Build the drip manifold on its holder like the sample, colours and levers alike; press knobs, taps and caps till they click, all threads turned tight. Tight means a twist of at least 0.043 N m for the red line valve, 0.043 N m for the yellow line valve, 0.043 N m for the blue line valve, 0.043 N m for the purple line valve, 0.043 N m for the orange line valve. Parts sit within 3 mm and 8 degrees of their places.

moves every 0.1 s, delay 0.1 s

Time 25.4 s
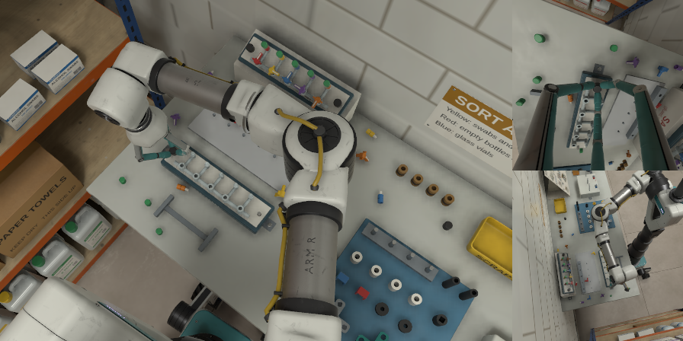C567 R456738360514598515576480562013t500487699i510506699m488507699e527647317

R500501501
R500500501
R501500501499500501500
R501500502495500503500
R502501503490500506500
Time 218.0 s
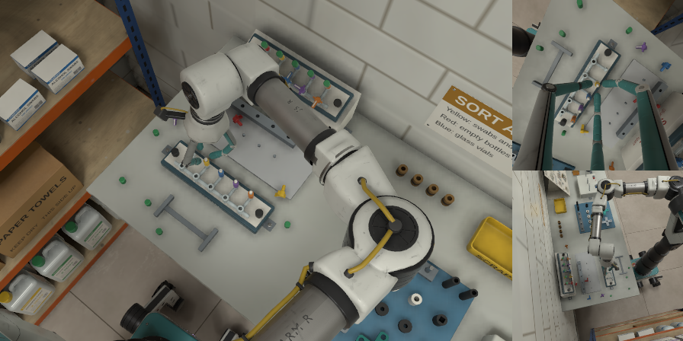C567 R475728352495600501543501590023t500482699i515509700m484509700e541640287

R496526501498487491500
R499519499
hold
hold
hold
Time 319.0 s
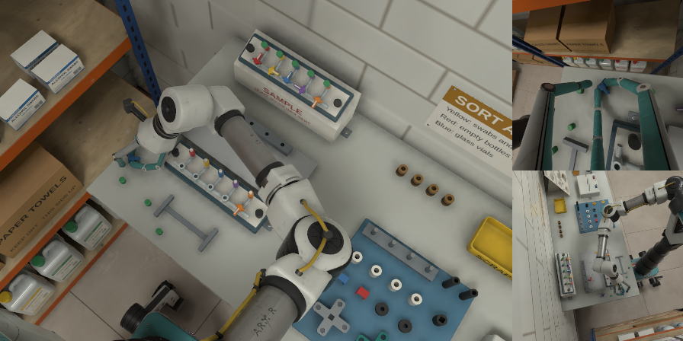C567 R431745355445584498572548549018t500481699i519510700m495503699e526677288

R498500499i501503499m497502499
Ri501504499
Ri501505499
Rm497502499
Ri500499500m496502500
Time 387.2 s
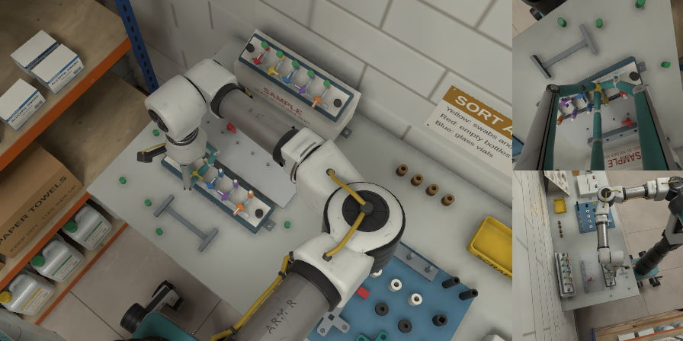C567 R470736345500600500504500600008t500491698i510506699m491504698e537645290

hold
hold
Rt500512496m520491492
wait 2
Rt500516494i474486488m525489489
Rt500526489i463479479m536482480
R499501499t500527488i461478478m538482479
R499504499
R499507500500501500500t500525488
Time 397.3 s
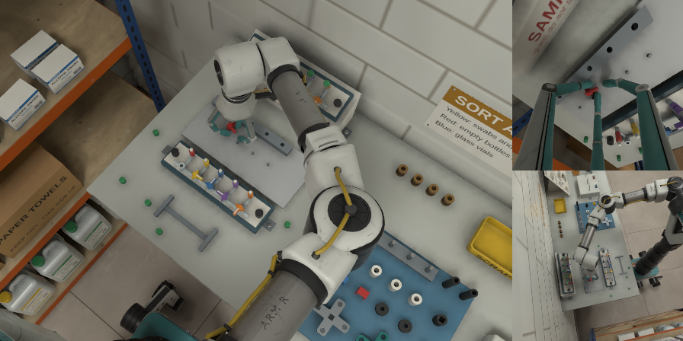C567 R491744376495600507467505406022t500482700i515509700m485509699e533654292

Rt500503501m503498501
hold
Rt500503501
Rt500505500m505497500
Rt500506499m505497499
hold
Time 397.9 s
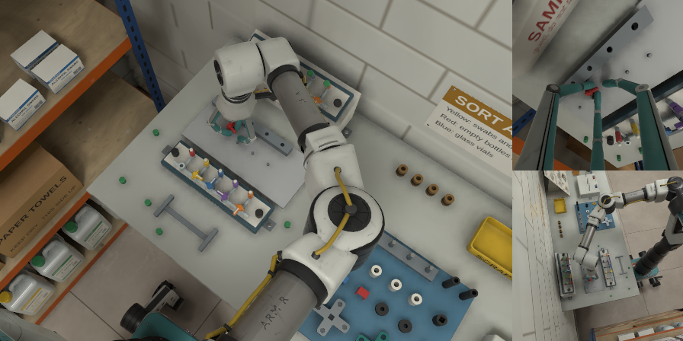C567 R491744375495600507467505406013t500489700i515509700m491506700e533654292

Rt500503499
Rt500505499m503497499
Rt500506498m504496498
Rt500507498m505495498
Rm505493498
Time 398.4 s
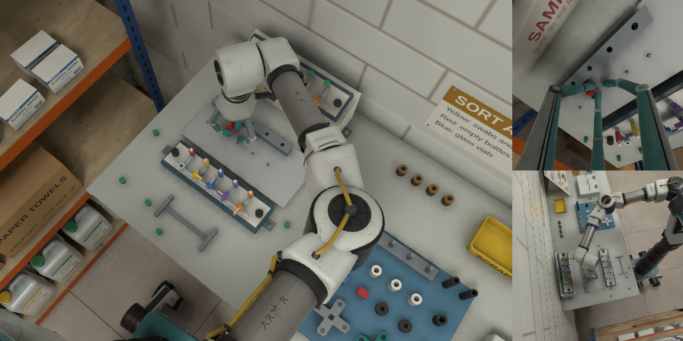C567 R491744376495600507467505406012t500492699i515509700m492506700e533654292

Rt500505498
Rt500504498m504491497
hold
R499496500
R499491500
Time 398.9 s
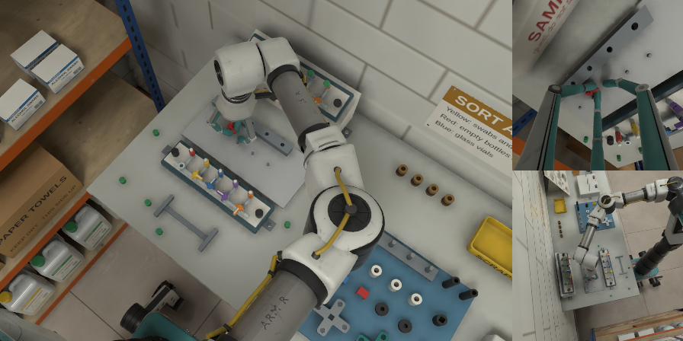C567 R491744376495600507467505406012t500492699i515509700m491505700e533654292

R499486500
R498483499
R498485499
hold
R499495500
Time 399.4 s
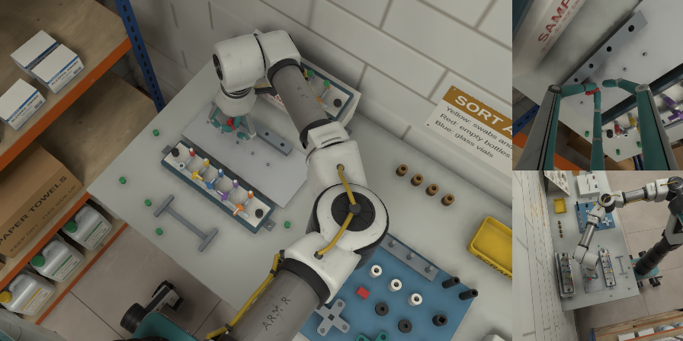C567 R491739375495600507467505406012t500492699i515509700m491505700e534652292

hold
hold
hold
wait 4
R517496482499491500500
R534493465499482499500
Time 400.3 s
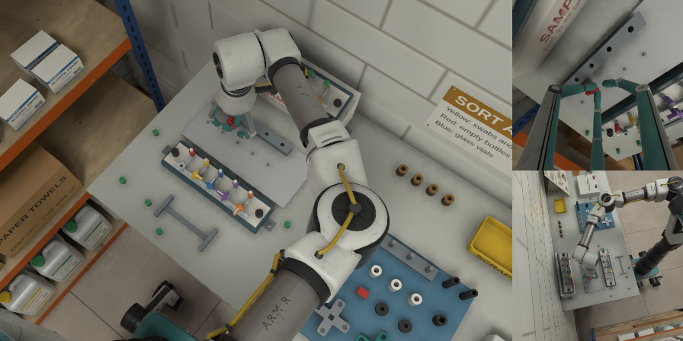C567 R492738375495600506469504405012t500492699i515509700m491505700e535651291

R550492451499475499500
R554493446499472500500
R555496445498471500500
R554498446498471500500
R553500447498471500500e531494447
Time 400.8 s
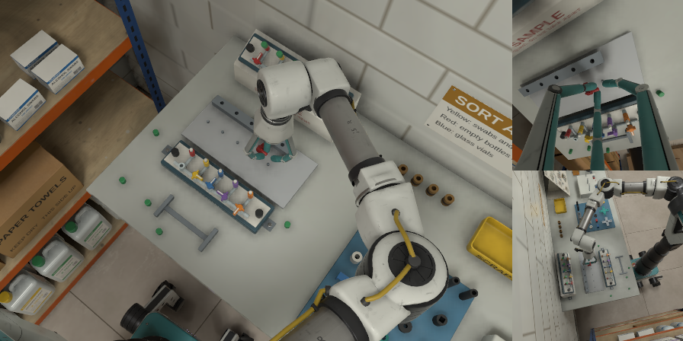C567 R514736354494600503507503400012t500492699i515509700m491505700e553649270

R552501447499472501500
R551503449499473501500
R549506451499474501500
R545509455499476501500
R539513461499479501500
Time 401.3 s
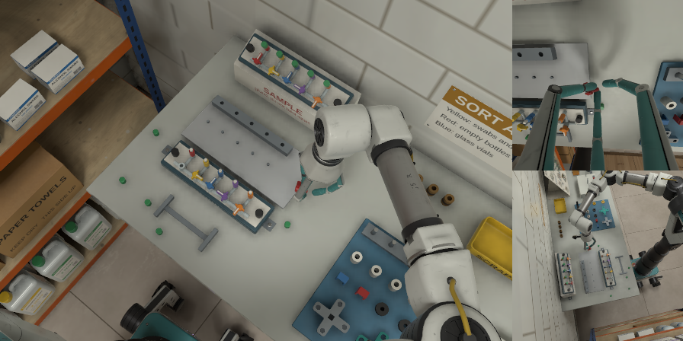C567 R536739333492600499544503410012t500492699i515509700m491505700e563648249

R526518472499485501500
R514521484499492500500
R505517494
hold
hold
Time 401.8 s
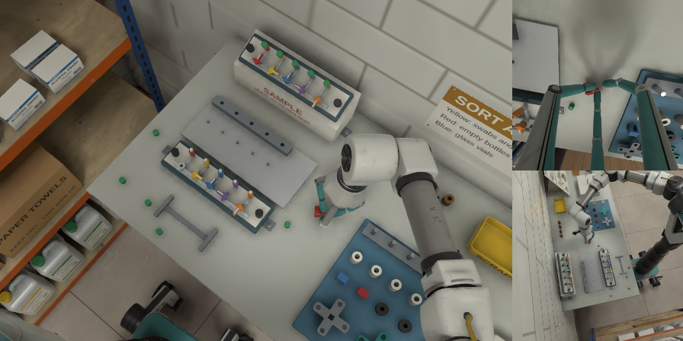C567 R544746326491600497555502417012t500492699i515509700m491505700e564651243

hold
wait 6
R498500499
hold
hold
R499499500
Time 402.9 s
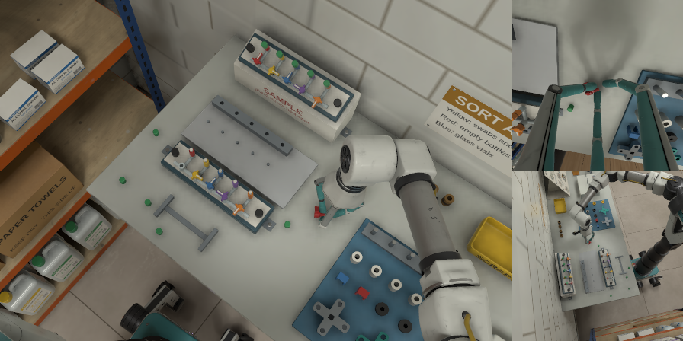C567 R543746326492600497555502416012t500492699i515509700m491505700e564651243

hold
hold
hold
Rt500497499m497502499
hold
hold
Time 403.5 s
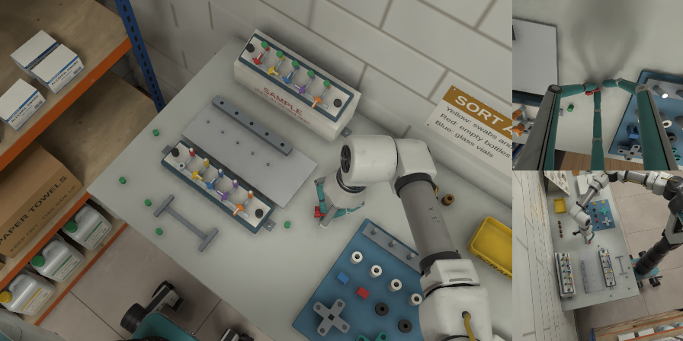C567 R544746326492600497555502416015t500489698i515509700m489506699e564651243

Rt500495500m495503500
Rt500495501m496502501
Rt500495501
Rm500501500
hold
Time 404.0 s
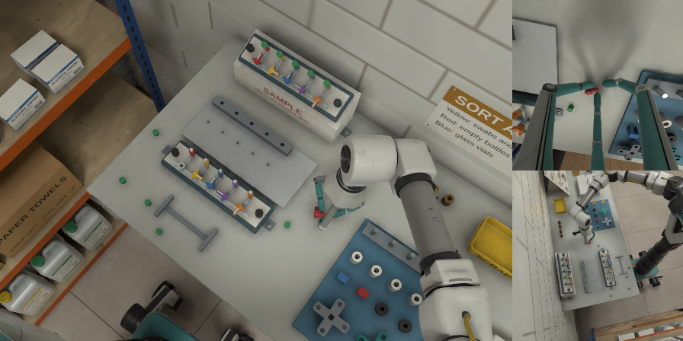C567 R544746326492600497555502416022t500483699i515509700m484509700e564651243

hold
R497483499501504497500t500496501i502502500m497501500
R495468499501509494500
R492463499503519488500t500497500
R488471499504528483500
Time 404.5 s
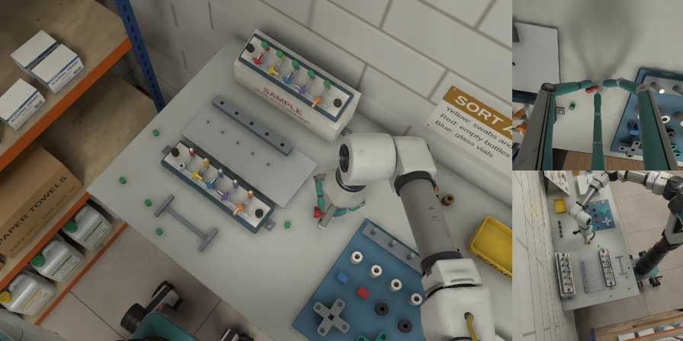C567 R543739326497600499547500412028t500479700i517510700m482510699e565647242

R486482499507534479500e500482508
R486490500510536478500e498487513
R485496500513537478500
R485499499515537479500
R486500500518536479500
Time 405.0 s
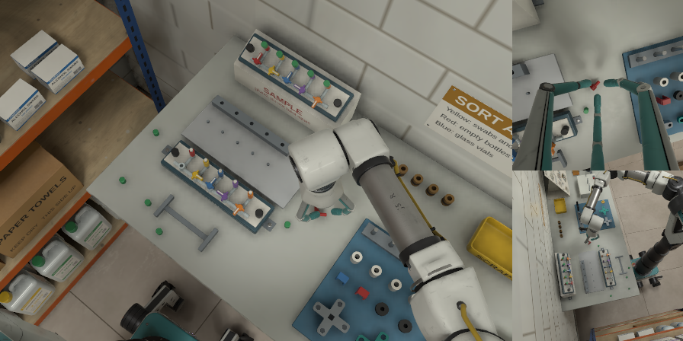C567 R540735326529596507500508400029t500479699i517511700m482510699e564643248

R486502500520535480500
R486504500523534480500
R486507499525533481500
R487515499524529483500
R489522500522524486500e483525528
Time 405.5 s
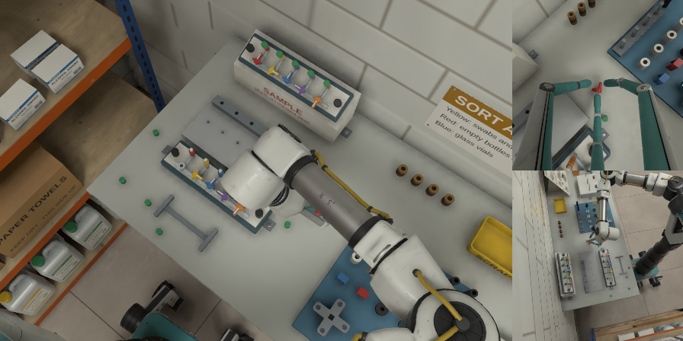C567 R537737326558580515462543418029t500479699i517511700m482510699e558650260

R492519500515515491500e487517520
R495511500508508495500e493508511
Re498502503
hold
hold
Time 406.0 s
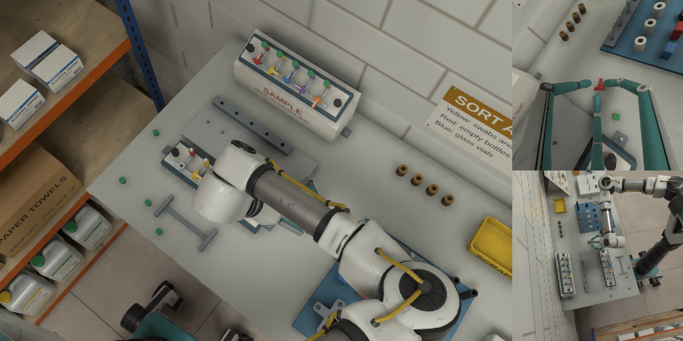C567 R536741327566573517455556431029t500479699i517511700m482510699e554654266

hold
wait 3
Rm507496498
hold
Rm507496498
Rm507496497
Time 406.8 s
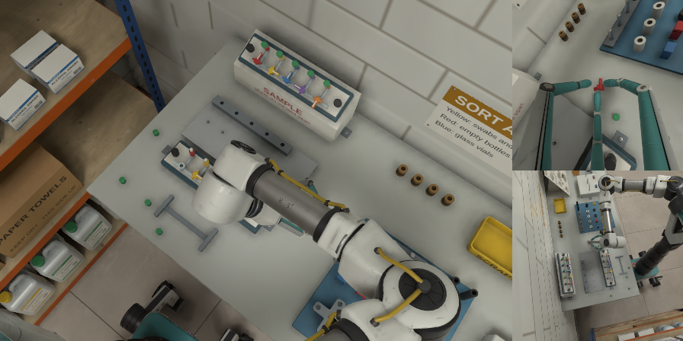C567 R536741327566573517455556431024t500479699i517511700m488506698e554654266

Rm507496497
Rm507496497
Rm507496497
Rm507496497
Rm507497497
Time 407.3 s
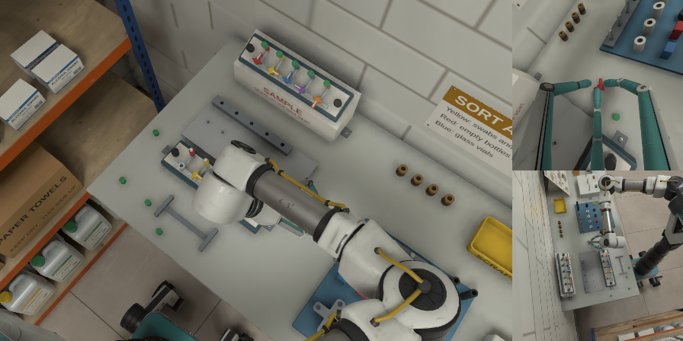C567 R536741327566573517455556431015t500479699i517511700m499500693e554654266

Rm507497496
Rm507496496
Rm506496496
Rm506496496
Rm506496496
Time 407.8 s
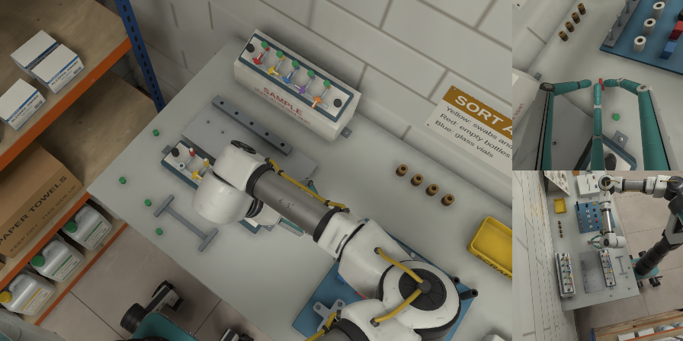C567 R536741327566573517455556431022t500479699i517511700m509494687e554654266

R499501499m505497496
R499507499m504498497e500499501
R498511499m503499497e498499504
R498513500501500499500e497499506
R498511500e498498505
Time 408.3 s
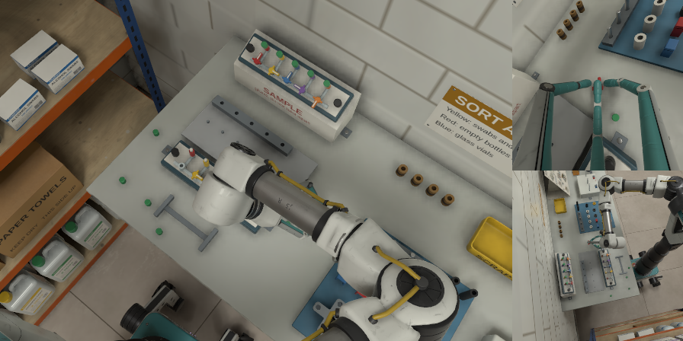C567 R536744327566573517455557431027t500479699i517511700m515491682e554654267

hold
R499502499
hold
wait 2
Rt500502501i496497500
hold
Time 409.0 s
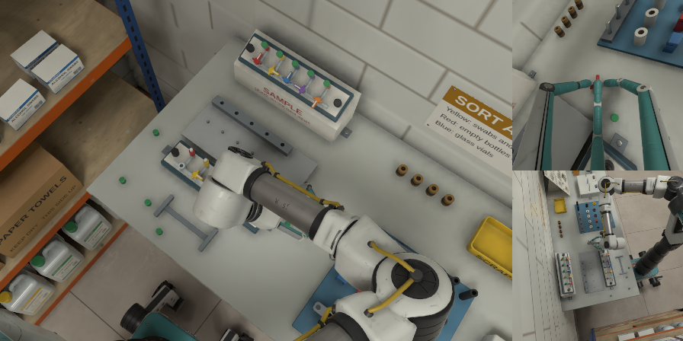C567 R536746326567573517455557431026t500480699i517510700m516491682e553654269

Rt500503501
Rt500505500i496497500
Rt500505500i496498500
Rt500506499
Rt500505499
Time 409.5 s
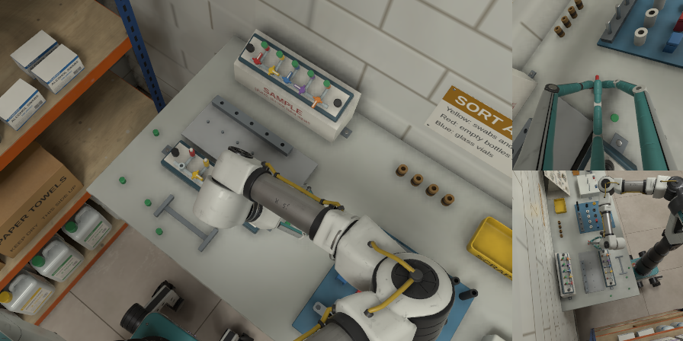C567 R536746326567573517455557431018t500486700i511507700m516491682e553654268

Rt500507499i496498499
Rt500507498i495496498
Rt500507498i494495498
Ri494494497
Rt500507497i495493497
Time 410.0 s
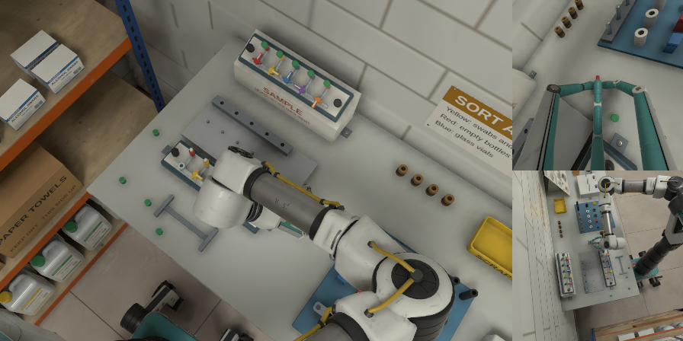C567 R536746326567573517455557431016t500488700i510507700m516491682e553653269

hold
hold
R498483500
R497466500500501501500
R491449503503502504500
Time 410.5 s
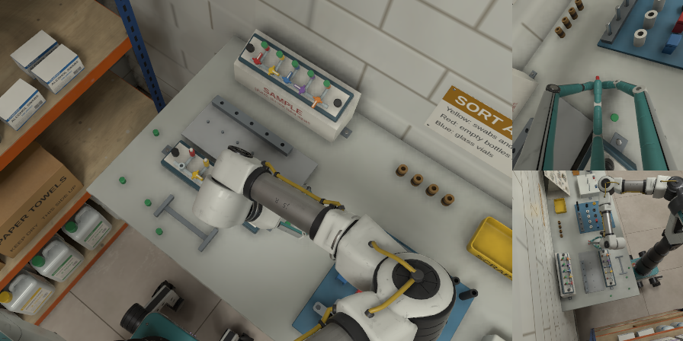C567 R536742326566573517455557431015t500489699i511507700m516491682e554651268

R482444506506503508500
R466454512512506516500
R451470516517510523500e506495491
R441483520520513529500
R436488522521514531500
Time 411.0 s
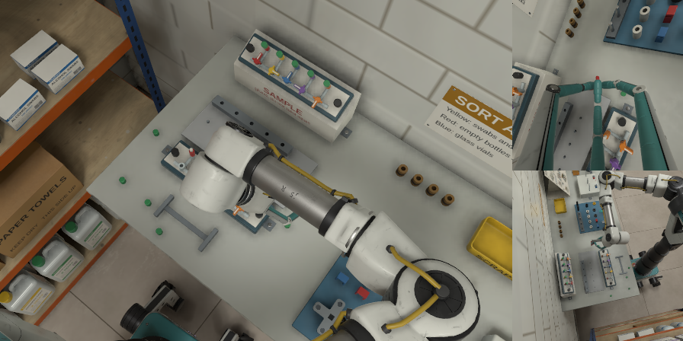C567 R521727332549583525435554446015t500489699i511507700m516491682e556646265

R435490523520515533500
R435491522519515534500
R435492522517516535500
R435493522515515536500e499527490
R436494522514515537500
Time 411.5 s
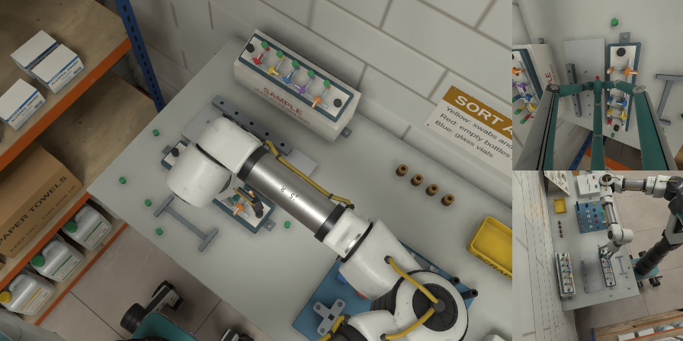C567 R492724342514591540406525475015t500489699i511507700m516491682e555657264

R437496522512515537500
R440502521510514536500
R445509519508512533500
R456517515506509526500e491537487
R468522511505507519500e492530487
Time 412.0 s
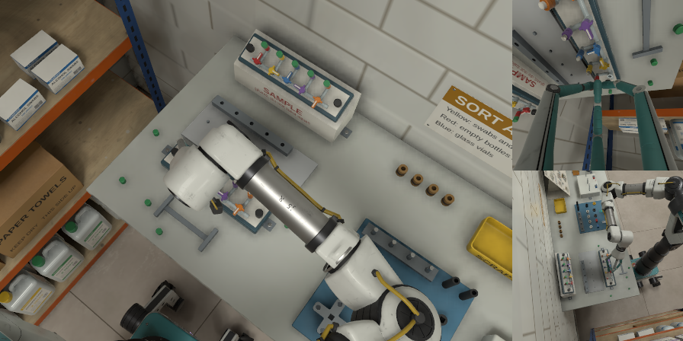C567 R466726351480583552402480495015t500489699i511507700m516491682e551672261

R481518506503504511500e496519490
hold
hold
hold
hold
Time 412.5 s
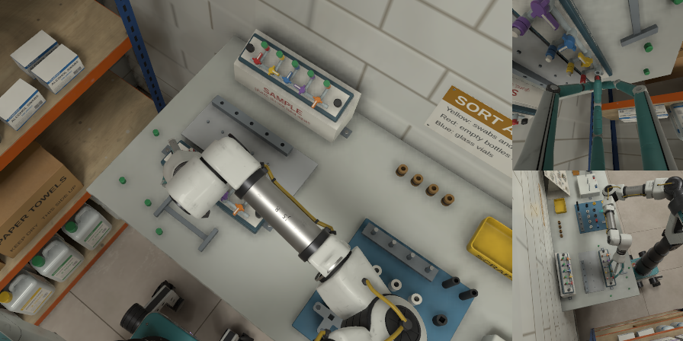C567 R461730352474580554405470497015t500489699i511507700m516491682e550677259

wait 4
R499503500498500500500
R499507501496500501500
R498508502496500501500
R498506502
R497503501
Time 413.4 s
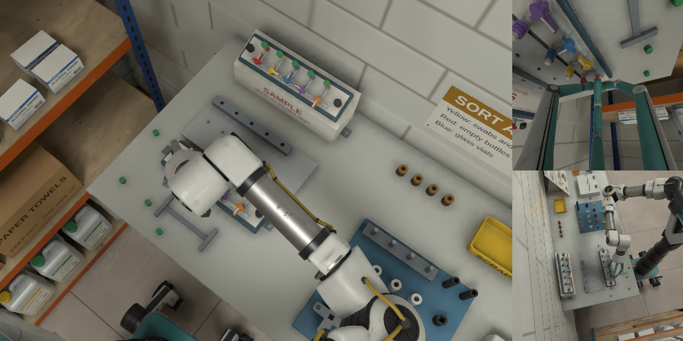C567 R461732353473581551405469498015t500489699i510508700m516491682e549677260

R497502501
R497502502
hold
R499503499505500503500
R501504495510500505500
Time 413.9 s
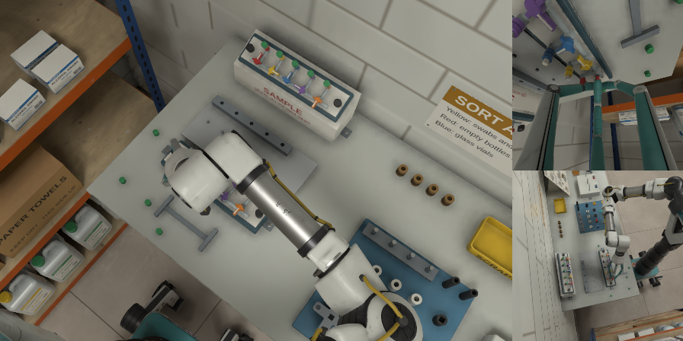C567 R461733353473581551405469498015t500490698i510508700m516491682e549678259

R502506492514500507500
R503507491515500507500
R501508493511500506500
R500506496
R499505498
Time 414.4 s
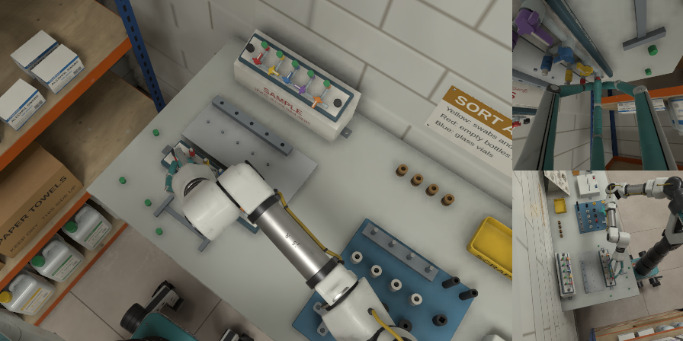C567 R461734352466569564408461492014t500491698i510509700m516491682e552683246

Rt500498502i499496500
Ri499492500
R498504499i499493500
Ri499492499
Rt500500501i499493499
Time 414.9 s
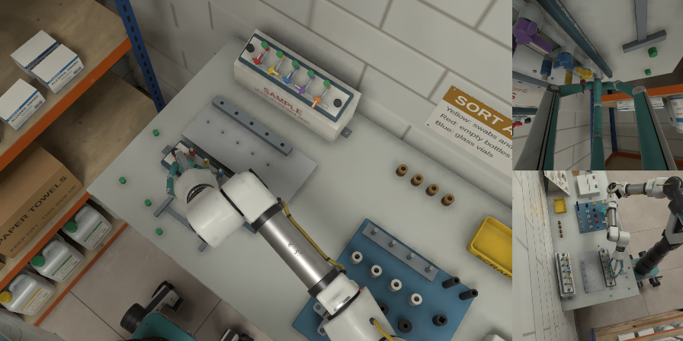C567 R461735351465568565409460492016t500488700i509508700m516491682e552684245

Ri498492498
hold
hold
R500502499504500501500
R501504498509500503500
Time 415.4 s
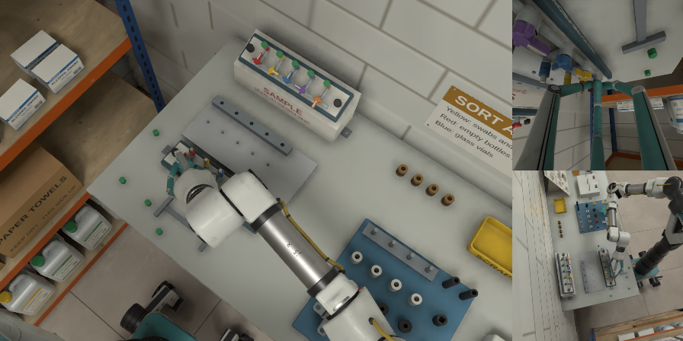C567 R461735351465568565409460492015t500486702i508505699m516491682e552684244

R501505496512500504500i502504501e503507470
R501506495513500505500i504508502e502508468
R501507495513500505500i505508502
R500509494512500505500i503504501
R499509495508500504500t500498501i500498500e495513474
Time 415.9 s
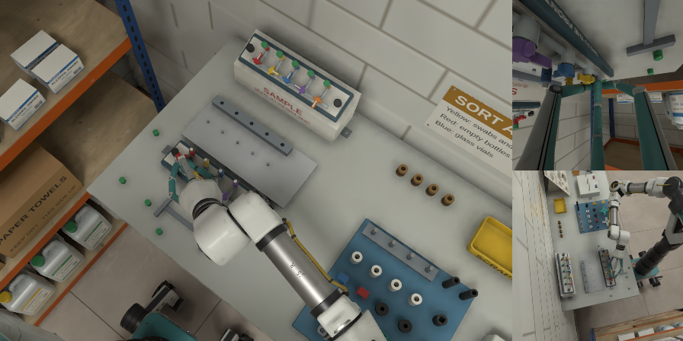C567 R462735351461554575411457485015t500492700i511510700m516491682e552688233

Ri498496499e496509483
hold
R497508497500501502500
Ri499499500
Rt500497501
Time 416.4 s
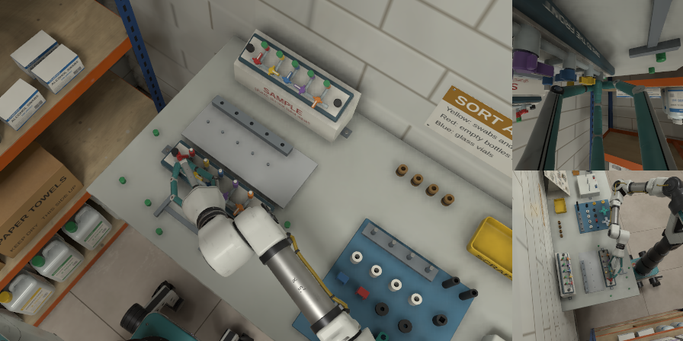C567 R462735351460549578412457482011t500494699i510506699m516491682e551690230

hold
hold
hold
Rt500497499i504502499
hold
Rt500497499i504502500
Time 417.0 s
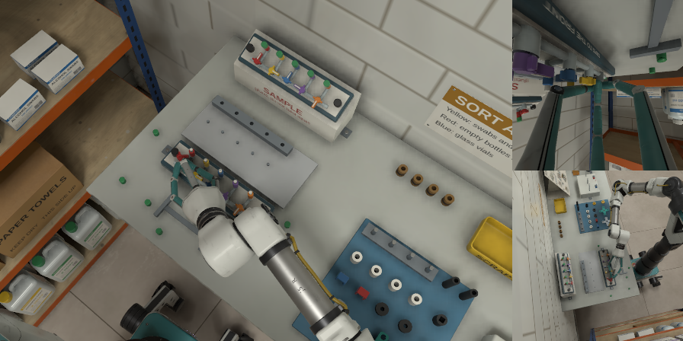C567 R462735352460548578412457482012t500496697i512507699m516491682e551690230

Rt500496500i504502501
Rt500495501
Rt500492502
Rt500492503
Rt500492503
Rt500492503
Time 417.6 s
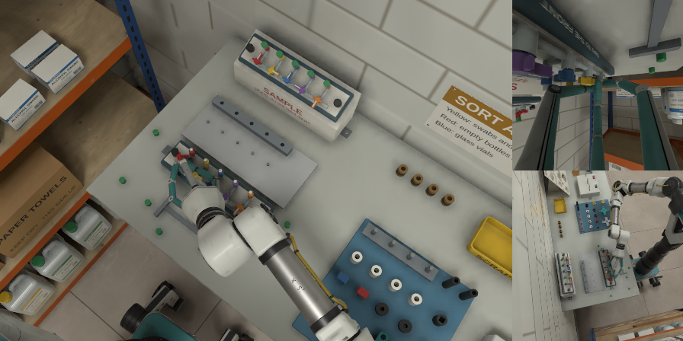C567 R462735351460548578412457482015t500494697i515509700m516491682e551690230

R499508496t500492503
Rt500492503
Rt500492503
hold
hold
